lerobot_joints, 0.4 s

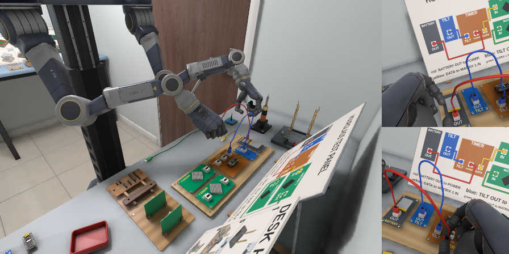R joints -9 46 -47 67 11 -60 67, 581 143 93, 4 42 -91, 100 -4 2, 0, tips 17 36 107, 19 54 108, 6 45 63, -10 43 56, -22 42 51. L joints -6 45 51 75 8 -86 -30, 607 293 117, 7 -42 -91, -100 -6 -5, 10, tips 18 -29 107, 18 -65 108, 6 -43 74, -10 -41 66, -22 -40 59. Torso joints 604. Base. Camera 913 -362 491, -57 63 -53, 74 68 1
{"right_j1.pos": -8.9, "right_j2.pos": 45.8, "right_j3.pos": -47.4, "right_j4.pos": 66.8, "right_j5.pos": 11.4, "right_j6.pos": -59.8, "right_j7.pos": 67.1, "right_grip.pos": 0, "right_thumb_x.pos": 17.4, "right_thumb_y.pos": 35.7, "right_thumb_z.pos": 106.5, "right_index_x.pos": 19.0, "right_index_y.pos": 54.2, "right_index_z.pos": 108.3, "right_middle_x.pos": 6.4, "right_middle_y.pos": 45.2, "right_middle_z.pos": 62.6, "right_ring_x.pos": -9.9, "right_ring_y.pos": 43.1, "right_ring_z.pos": 55.8, "right_little_x.pos": -21.8, "right_little_y.pos": 41.6, "right_little_z.pos": 50.6, "left_j1.pos": -5.8, "left_j2.pos": 45.5, "left_j3.pos": 51.1, "left_j4.pos": 74.9, "left_j5.pos": 7.7, "left_j6.pos": -86.1, "left_j7.pos": -29.8, "left_grip.pos": 11, "left_thumb_x.pos": 17.8, "left_thumb_y.pos": -28.9, "left_thumb_z.pos": 106.5, "left_index_x.pos": 17.7, "left_index_y.pos": -65.1, "left_index_z.pos": 107.7, "left_middle_x.pos": 5.9, "left_middle_y.pos": -43.2, "left_middle_z.pos": 74.0, "left_ring_x.pos": -9.6, "left_ring_y.pos": -40.6, "left_ring_z.pos": 65.6, "left_little_x.pos": -21.8, "left_little_y.pos": -39.7, "left_little_z.pos": 58.9, "t1.pos": 603.7, "forward.pos": 0.0, "left.pos": 0.0, "turn_left.pos": 0.0}

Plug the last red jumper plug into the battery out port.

{"right_j1.pos": -9.4, "right_j2.pos": 47.2, "right_j3.pos": -45.8, "right_j4.pos": 57.9, "right_j5.pos": 10.6, "right_j6.pos": -50.4, "right_j7.pos": 68.6, "right_grip.pos": 0, "right_thumb_x.pos": 19.0, "right_thumb_y.pos": 54.7, "right_thumb_z.pos": 94.4, "right_index_x.pos": 23.1, "right_index_y.pos": 35.3, "right_index_z.pos": 94.0, "right_middle_x.pos": 6.4, "right_middle_y.pos": 44.5, "right_middle_z.pos": 63.1, "right_ring_x.pos": -10.0, "right_ring_y.pos": 43.3, "right_ring_z.pos": 55.7, "right_little_x.pos": -21.5, "right_little_y.pos": 41.6, "right_little_z.pos": 50.5, "left_j1.pos": -15.4, "left_j2.pos": 34.0, "left_j3.pos": 54.3, "left_j4.pos": 90.2, "left_j5.pos": 11.9, "left_j6.pos": -91.9, "left_j7.pos": -28.4, "left_grip.pos": 11, "left_thumb_x.pos": 17.7, "left_thumb_y.pos": -28.5, "left_thumb_z.pos": 106.4, "left_index_x.pos": 17.7, "left_index_y.pos": -64.7, "left_index_z.pos": 107.6, "left_middle_x.pos": 5.9, "left_middle_y.pos": -43.5, "left_middle_z.pos": 74.0, "left_ring_x.pos": -9.6, "left_ring_y.pos": -40.5, "left_ring_z.pos": 65.4, "left_little_x.pos": -20.8, "left_little_y.pos": -38.7, "left_little_z.pos": 59.8, "t1.pos": 603.5, "forward.pos": 0.0, "left.pos": 0.0, "turn_left.pos": 0.0}
